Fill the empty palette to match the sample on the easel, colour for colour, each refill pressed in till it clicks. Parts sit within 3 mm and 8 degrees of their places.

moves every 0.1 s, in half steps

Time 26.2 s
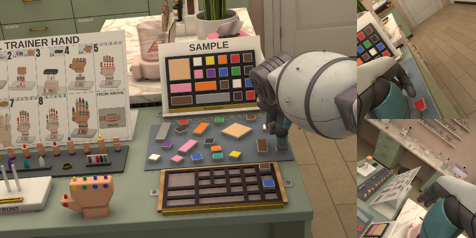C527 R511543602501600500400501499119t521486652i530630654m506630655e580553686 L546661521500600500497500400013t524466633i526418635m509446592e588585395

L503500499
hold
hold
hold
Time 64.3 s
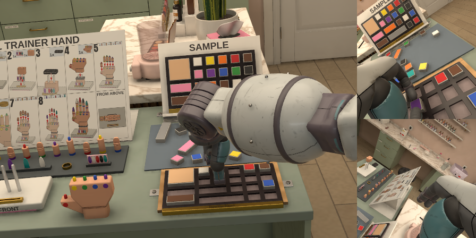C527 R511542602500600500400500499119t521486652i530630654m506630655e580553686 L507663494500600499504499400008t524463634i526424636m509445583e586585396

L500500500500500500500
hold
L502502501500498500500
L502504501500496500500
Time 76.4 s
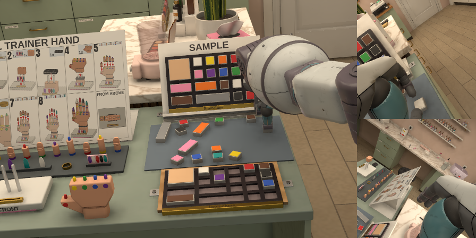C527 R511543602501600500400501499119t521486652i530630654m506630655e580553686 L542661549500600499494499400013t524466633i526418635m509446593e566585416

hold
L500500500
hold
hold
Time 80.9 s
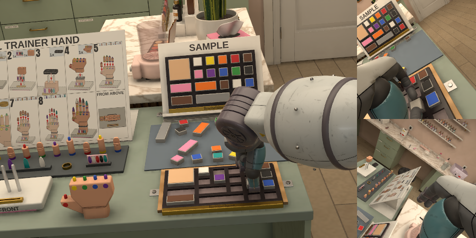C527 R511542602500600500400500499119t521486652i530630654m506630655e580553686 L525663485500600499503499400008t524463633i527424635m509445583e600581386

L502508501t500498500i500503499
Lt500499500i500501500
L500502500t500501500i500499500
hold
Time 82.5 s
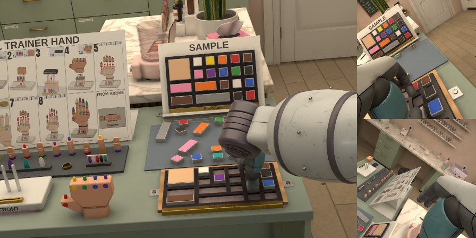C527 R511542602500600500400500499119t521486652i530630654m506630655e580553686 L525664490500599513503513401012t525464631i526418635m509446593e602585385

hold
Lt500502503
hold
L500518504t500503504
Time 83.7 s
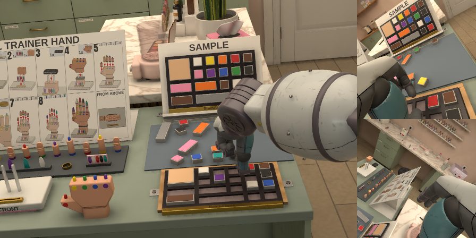C527 R511542602500600500400500499119t521486652i530630654m506630655e580553686 L516659501498600509532509406013t524466634i526418635m509446593e596581388

L449498567496464500500e439482539
L449498567496462500500
L450500565496462500500
L450498565496464500500
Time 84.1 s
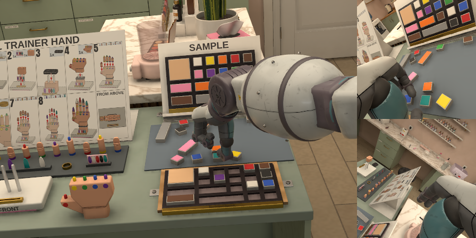C527 R511542602500600500400500499119t521486652i530630654m506630655e580553686 L505659515498600505557506418013t524466634i526418635m509446593e583579397

L449498567496464498500
L448502565496462498500
L452502560494462499500e445516561
L460502552494464499500e454516556
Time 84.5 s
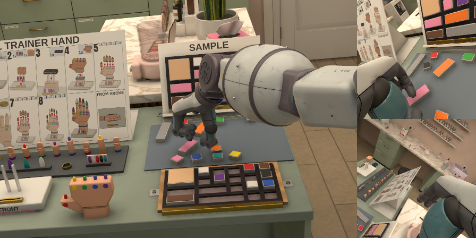C527 R511543602501600500400501499119t521486652i530630654m506630655e580553686 L495660529500600502577501436013t524466634i526418635m509446593e570583410

L471504536496470500500e467516545
L482508521497478501500e481514529
L492506508499486502500
L497502503
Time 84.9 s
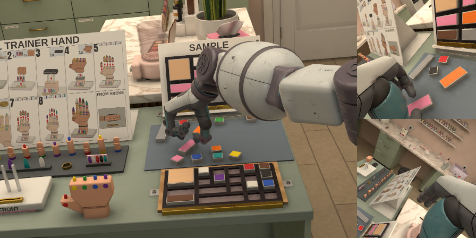C527 R511542602501600500400501499119t521486652i530630654m506630655e580553686 L491661533500600501586501448013t524466634i526418635m509446593e565586417

hold
hold
L494512504
L489522506
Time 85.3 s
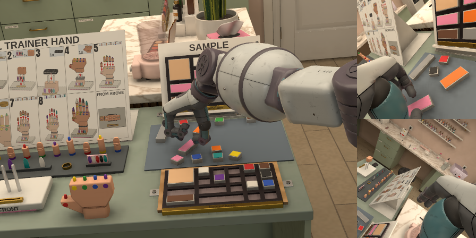C527 R511542602500600500400500499119t521486652i530630654m506630655e580553686 L490662533499600501585501448013t524466634i526418635m509446593e565586418

L491524505
L497516501
hold
hold
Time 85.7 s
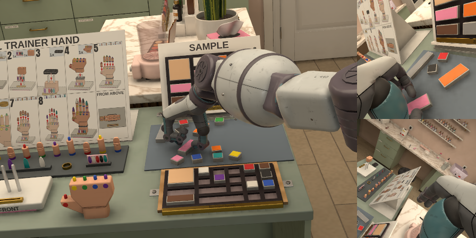C527 R511542602500600500400500499119t521486652i530630654m506630655e580553686 L490665533499600500585501448013t524466634i526418635m509446593e565588419

L500500500
Lt500497500i500504500
Lt500496500i501505500
Li501505500
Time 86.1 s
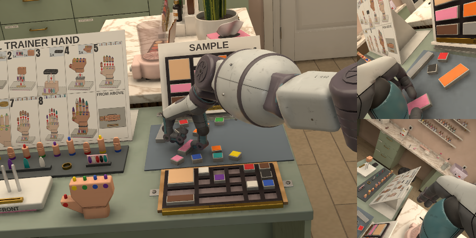C527 R511542602500600500400500499119t521486652i530630654m506630655e580553686 L490665533499600500585501448009t524463634i526422636m509446593e565588419

Lt500497500i501505500
Lt500503500i500505500
Lt500501499i500502499
Lt500498498i500503498m500500497
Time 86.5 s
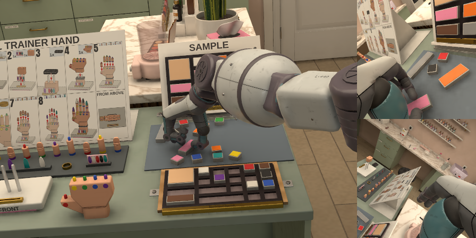C527 R511542602500600500400500499119t521486652i530630654m506630655e580553686 L490665533499600501585501448009t524465634i527425636m509446593e565588419

Lt500495498m500501496
L500496500t501494498i501504498
L500488500m500500496
L500476496500504500500m500500496
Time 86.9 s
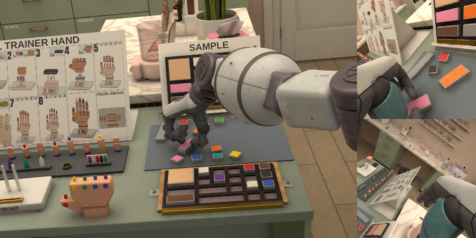C527 R511542602500600500400500499119t521486652i530630654m506630655e580553686 L490664533499600501585501448008t524464633i527425635m509446588e565588419

L498466488500512500500m500500496
L498468475500522500500t500495498m500500496e508462477
L497478457499532497500
L494486443501536498500m500500496
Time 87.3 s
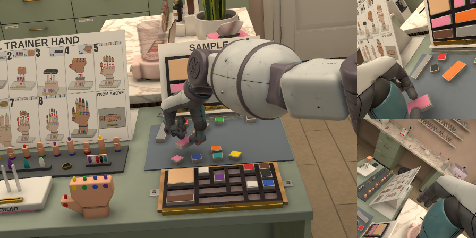C527 R511542602500600500400500499119t521486652i530630654m506630655e580553686 L489658527500600500574500433008t524463633i527425635m509446583e567581414

L490490432503536499500
L493498427501536498500m500499497
L493500427500536500500
L493500427500536500500e524502475
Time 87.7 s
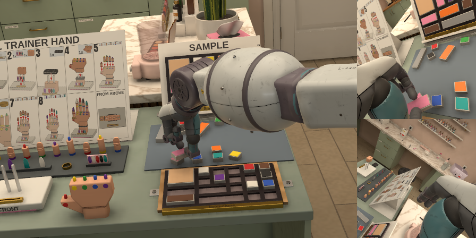C527 R511542602500600500400500499119t521486652i530630654m506630655e580553686 L488657511499600500553501415008t524463633i527425635m509445580e573579407

L493500427501536498500e522506479
L493502427501536498500e517514486
L493508427499536497500e512520492
L491508431499536497500e505518498
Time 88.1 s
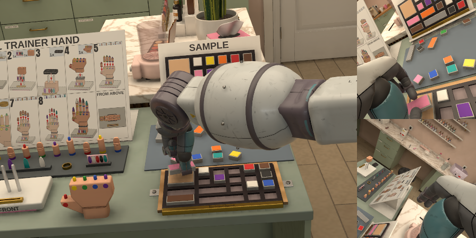C527 R511542602500600500400500499119t521486652i530630654m506630655e580553686 L486657495499600500528500404008t524463633i527425635m509445580e577582403

L492512438499538497500e498516505
L495520452498534499500
L498528471498526499500
L500526485499516497500
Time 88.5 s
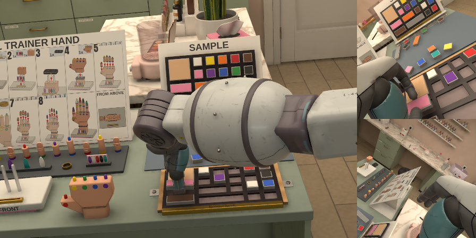C527 R511542602500600500400500499119t521486652i530630654m506630655e580553686 L485662486500600500506500400008t524463633i527425635m509445580e577586404

L501512494499508497500
L501504498498502499500
hold
hold
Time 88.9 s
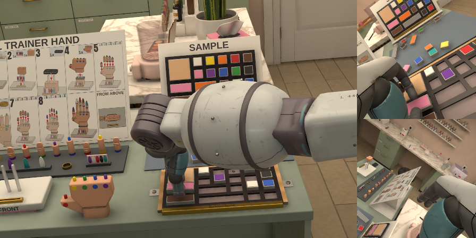C527 R511542602500600500400500499119t521486652i530630654m506630655e580553686 L485663486500600500504500400008t524463633i527425635m509445580e576587405

L499502502500498496500
L499504502500498491500
L499508502499498493500
L498508499t501496499i500504499m500499499
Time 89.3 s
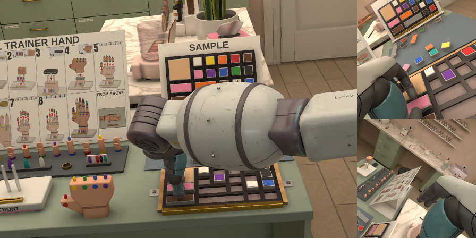C527 R511543602500600500400500499119t521486652i530630654m506630655e580553686 L485664486504600499505499400008t524463633i527425635m509445580e575587406

L501506498501500498500t500499500i500501500m500500499
Lt500501500i500499500m500501500
L500502500m500501501
Lt500501500i500498500
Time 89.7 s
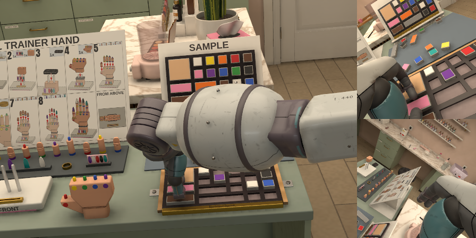C527 R511542602500600500400500499119t521486652i530630654m506630655e580553686 L485664486505600500505500400009t524464633i527424635m509445580e575588407

Lt500502500i500498500
Lt500504500i499495500
Lt500505500i499494500
Lt500505500i499495501
Li500496501
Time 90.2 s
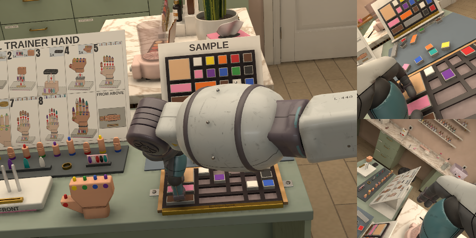C527 R511542602500600500400500499119t521486652i530630654m506630655e580553686 L485664486505600500505500400016t524469633i526419635m509445580e575588407

L500500500t500501500
L499492502506500501500t500498500i500498501
L499486506512500503500t500497500
L502488516516500507500t500497500m500500505
